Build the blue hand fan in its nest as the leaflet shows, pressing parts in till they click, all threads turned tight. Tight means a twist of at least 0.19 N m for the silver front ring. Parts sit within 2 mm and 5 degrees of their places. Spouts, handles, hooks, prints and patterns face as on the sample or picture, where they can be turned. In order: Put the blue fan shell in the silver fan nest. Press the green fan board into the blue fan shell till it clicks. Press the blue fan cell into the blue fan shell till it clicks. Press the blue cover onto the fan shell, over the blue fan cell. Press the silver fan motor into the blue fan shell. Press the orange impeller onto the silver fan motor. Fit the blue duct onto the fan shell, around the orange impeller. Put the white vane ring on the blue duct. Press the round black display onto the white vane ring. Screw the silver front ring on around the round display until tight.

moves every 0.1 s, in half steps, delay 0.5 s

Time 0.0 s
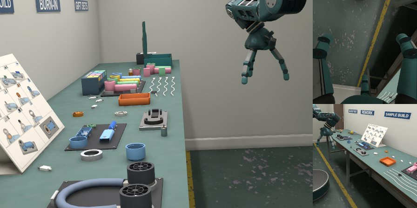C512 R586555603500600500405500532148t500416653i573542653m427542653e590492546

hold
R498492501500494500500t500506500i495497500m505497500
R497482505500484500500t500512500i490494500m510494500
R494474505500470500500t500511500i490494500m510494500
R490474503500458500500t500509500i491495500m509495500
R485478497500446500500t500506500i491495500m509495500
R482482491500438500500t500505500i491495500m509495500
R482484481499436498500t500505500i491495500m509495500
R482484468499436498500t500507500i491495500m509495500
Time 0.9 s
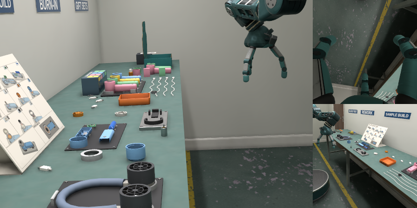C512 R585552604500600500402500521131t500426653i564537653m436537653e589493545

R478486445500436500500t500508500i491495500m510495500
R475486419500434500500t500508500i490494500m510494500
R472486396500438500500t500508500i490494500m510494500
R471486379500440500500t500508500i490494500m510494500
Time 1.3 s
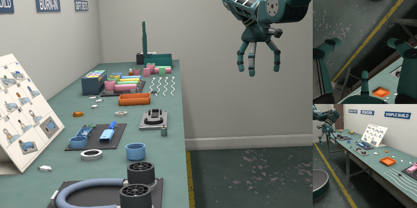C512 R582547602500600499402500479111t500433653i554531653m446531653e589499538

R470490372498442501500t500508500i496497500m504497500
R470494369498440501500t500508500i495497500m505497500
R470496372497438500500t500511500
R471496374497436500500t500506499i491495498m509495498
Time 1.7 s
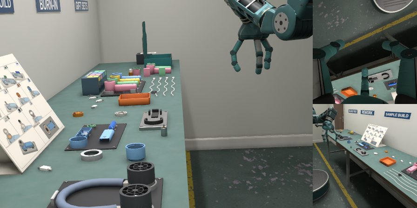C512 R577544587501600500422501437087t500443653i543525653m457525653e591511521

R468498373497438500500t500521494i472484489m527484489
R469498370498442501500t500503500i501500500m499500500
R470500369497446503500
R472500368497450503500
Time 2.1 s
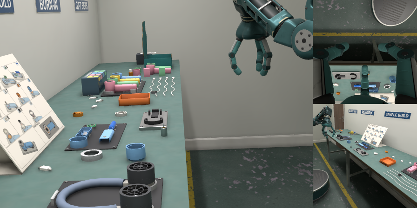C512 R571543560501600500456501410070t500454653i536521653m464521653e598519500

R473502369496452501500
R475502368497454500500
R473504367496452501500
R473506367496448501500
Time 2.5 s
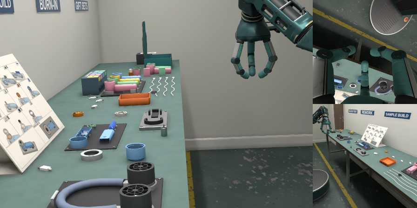C512 R565542533501600501498501400051t500463652i528516651m472516651e610521485

R475508365496446501500
R476508367496446501500
R478508366496448501500
R478510363497450500500
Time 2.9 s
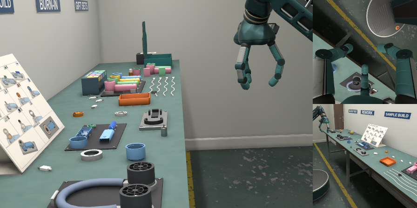C512 R560542506501600501533500405064t500460653i535520653m465520653e620521484

R480510362497452500500
R481510363497454500500
R482510362496454501500
R482512362496452501500
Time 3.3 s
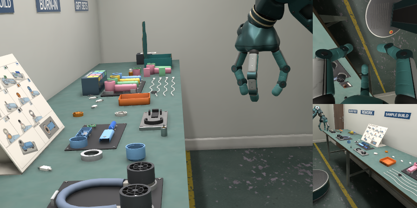C512 R556544478501600501566500425064t500460653i535520653m465520653e618521489

R482512362497450500500
R481514363497448500500
R480516362497448500500
R481518363497448500500
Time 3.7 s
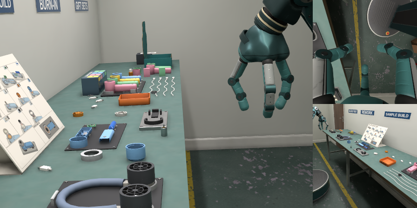C512 R553546451501600501588500452064t500460653i535520653m465520653e608521482

R483520372496454501500
R486522385496460501500
R489522408497470500500
R492520440497482500500
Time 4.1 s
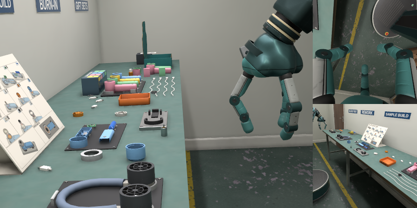C512 R549549423501600501599500488064t500460653i535520653m465520653e600519469

R493514467497492500500
R497506487
hold
R500500500498500501500
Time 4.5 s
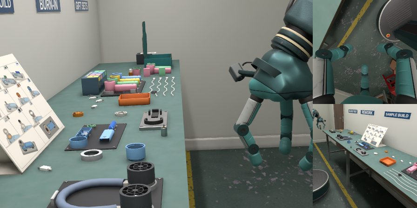C512 R547553400500600501598499518064t500460653i535520653m465520653e595515457

hold
hold
B501500498
B503500492
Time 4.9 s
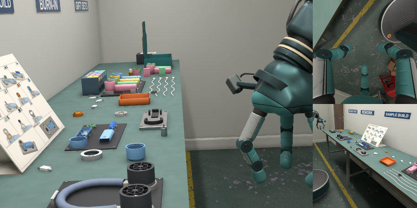C512 R546555395500600500598500521064t500460653i535520653m465520653e594514455

B506500483
B510500473
R497500503 B514500465
B517499457
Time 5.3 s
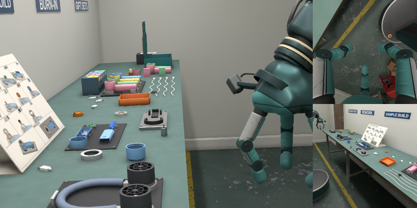C512 R546555395500600500598500521064t500460653i535520653m465520653e594514455

B519499450
B521499443
R500500503 B524499438
B527498431
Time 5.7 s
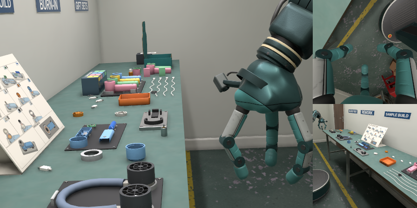C512 R537555402500600500599500515064t500460653i535520653m465520653e589514459

B529498426
B530498422
B531498420
B532497416
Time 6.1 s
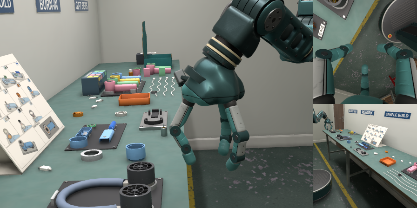C512 R518555422500600500600500498064t500460653i535520653m465520653e578514469

B533497414
B533497414
B533497416
B532497417
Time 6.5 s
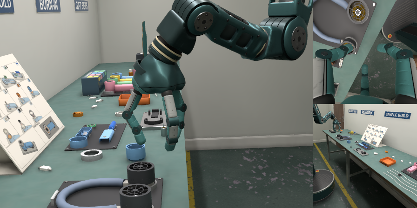C512 R496555454500600500597500476064t500460653i535520653m465520653e566514486

B532497419
B530497422
B529497426
B527498431
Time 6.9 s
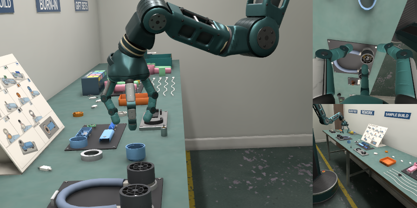C512 R482555494500600500588500453064t500460653i535520653m465520653e557514508

B525498437
B523498441
B521498447
B518498455
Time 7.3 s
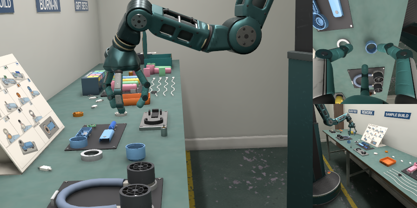C512 R478555533500600500574500433064t500460653i535520653m465520653e554514529

B514499463
B511499471
R499500496 B508499478
B505499486
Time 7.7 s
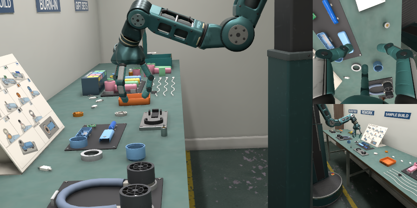C512 R481555563500600500562500421064t500460653i535520653m465520653e555514546

R499498496 B502499494
B505499504
B511499515
R500500503 B520500528
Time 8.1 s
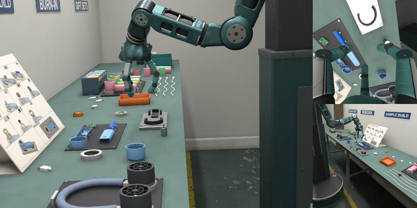C512 R484555578500600500554500416064t500460653i535520653m465520653e557514554

R499502506 B527500541
B535501552
R498502501 B541502562
B547503571
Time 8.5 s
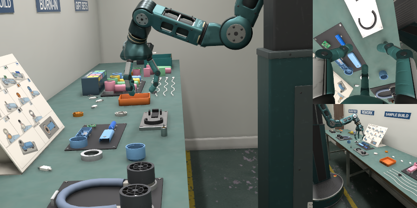C512 R484555579500600500554500416064t500460653i535520653m465520653e557514556

B552504576
R498500501500498500500 B556504581
B559505585
B561506588
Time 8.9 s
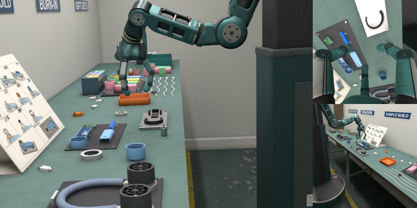C512 R479555580500600500562500422064t500460653i535520653m465520653e554514563

B563506589
B563506587
B562506584
B561506582
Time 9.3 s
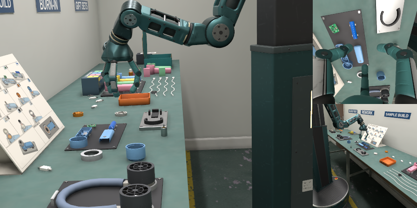C512 R467555577500600500580500440064t500460653i535520653m465520653e544514579

B558506577
B554506572
B550505564
B545504554
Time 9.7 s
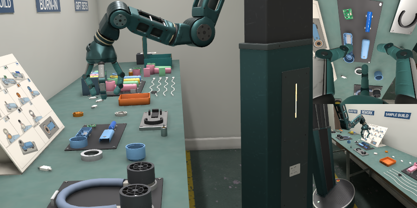C512 R456555570500600500592500462064t500460653i535520653m465520653e529514592

B538503546
B531503539
R502500499 B524503530
B517502519
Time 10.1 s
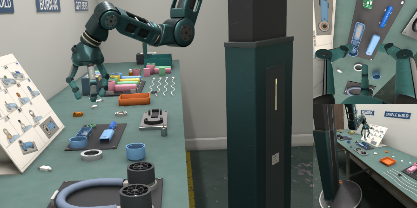C512 R447555562500600500599500483064t500460653i535520653m465520653e515514599

R502498499500502500500 B509502508
R501498502
hold
hold
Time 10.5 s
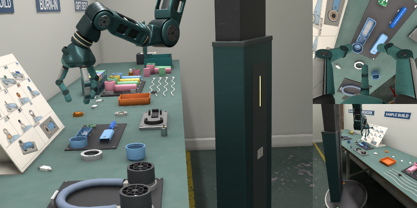C512 R443555558500600500600500496064t500460653i535520653m465520653e505514603

hold
hold
hold
hold
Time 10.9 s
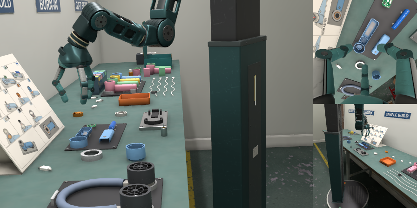C512 R441555558500600500600500496064t500460653i535520653m465520653e503514604

hold
R503512503 B500500500
R502528506
R503552510
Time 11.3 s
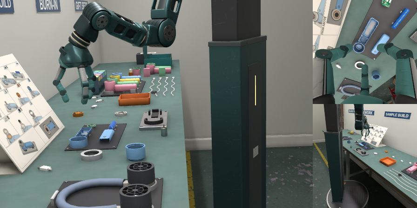C512 R441555558500600500600500496064t500460653i535520653m465520653e503514604

R502566512
R505574512
R503568510
R504554507
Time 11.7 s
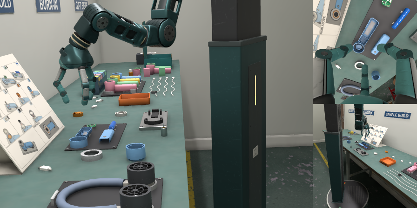C512 R442558558500600500600500496064t500460653i535520653m465520653e504515604

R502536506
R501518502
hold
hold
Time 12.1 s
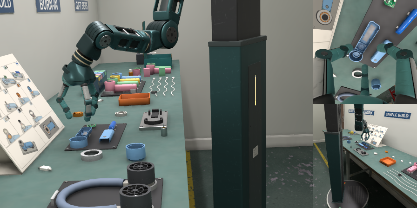C512 R442572560500600500600500496064t500460653i535520653m465520653e506516607

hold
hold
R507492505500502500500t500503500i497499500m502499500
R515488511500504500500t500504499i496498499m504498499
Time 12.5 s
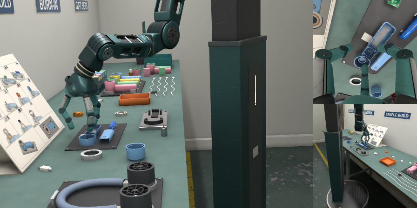C512 R443577561500600500600500496064t500460653i535520653m465520653e506516608

R523492515t500502500i498499500m502499500
R524500517500504500500t500503499i496498499m504498499
R523508515t500499500i500500501m500500501
R517516512
R509522508t500499500i501501500m499501500
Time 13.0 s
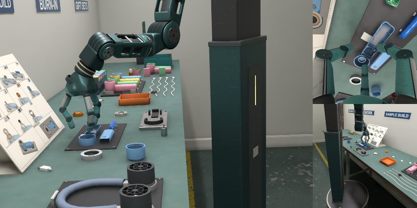C512 R444576562500600500600500495060t500462653i533519652m467519652e508517609

R503528503
R500528500
R500522500
R500512500
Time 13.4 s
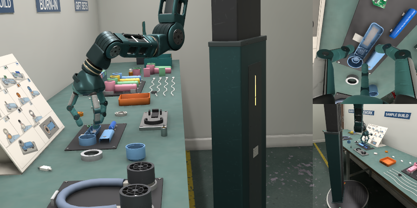C512 R449577565500600500600500493057t500463652i532518653m468518653e511518612

hold
R500500500
Rt500502500i498499500m502499500
Rt500507500i493496500m507496500
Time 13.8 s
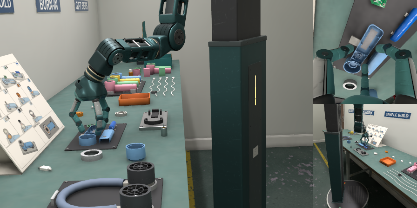C512 R449583565500600500600500493058t500463652i532519652m468519652e511518612

Rt500511500i490494500m510494500
Rt500501500i498499500m502499500
Rt500504499i495497498m505497498
Rt500507497i491495496m509495496
hold
Rt500510497i492495497m508495497
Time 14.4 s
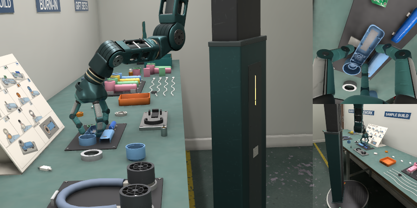C512 R449583565500600500600500493050t500467652i529517652m471517652e511518612

Ri492495497m508496497
Ri493496498m507496498
hold
R500496500
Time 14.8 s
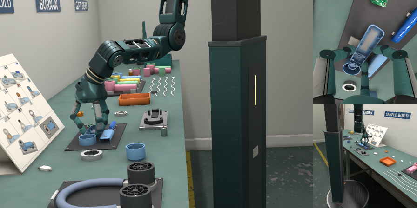C512 R449583565500600500600500493042t500468652i524514651m476514651e511518612

R503480503
R509462508
R533450527
R559448550
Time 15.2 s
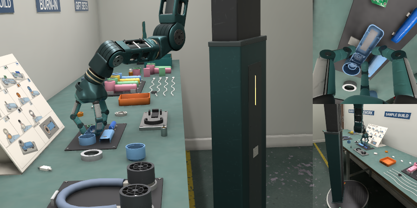C512 R449583565500600500600500493039t500468652i522513651m478513651e511518612

R581460571
R594474583502498499500
R599488589
R599496589500498500500
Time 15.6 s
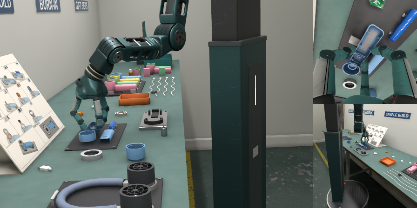C512 R450578567500600500600500493039t500468652i522513651m478513651e514519615

R601504588500498500500
R599508587
R589512580502498499500
R576514570
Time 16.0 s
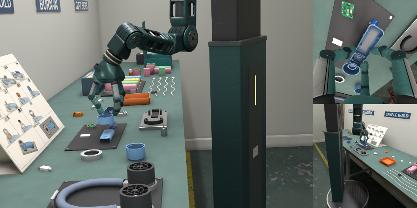C512 R467570582500600500600500494039t500468652i522513651m478513651e530521633

R555516548499498498500
R535516530
R516510513
R505504503502500499500
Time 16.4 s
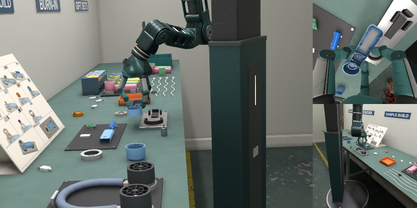C512 R488571600499600500600501495039t500468652i522513651m478513651e545514656

hold
R500500500
hold
R497506497501500502500
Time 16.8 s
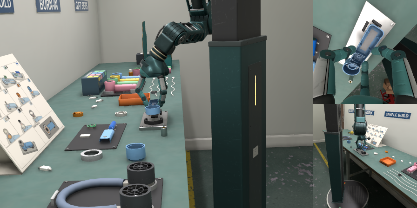C512 R498574610500600499600500496039t500468652i522513651m478513651e546509668

R494514492503500503500
R494518492
R497516497
R500516500
